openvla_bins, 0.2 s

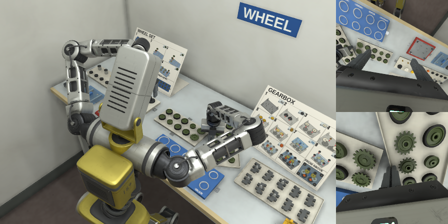R 217 139 1361, 0 73 68, 99 9 -10, 2. L -107 -98 1185, 0 73 68, -86 -35 37, 109. Base. Camera 1045, 0 -73 -68

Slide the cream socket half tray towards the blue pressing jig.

128 128 129 128 128 129 40 128 128 128 128 128 128 177 128 128 128
